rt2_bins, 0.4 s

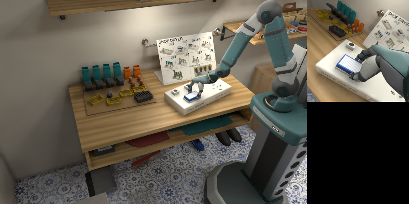R 314 -348 887, 26 6 -96, 22 -97 0, 43, tips 15 19 124, 23 76 125, 6 76 125. Base. Camera 978 650 1751, -30 -73 -62, -93 37 1

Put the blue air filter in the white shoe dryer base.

0 128 128 128 128 128 128 128 126 108 132 129 140 130 129 139 130 128 128 128
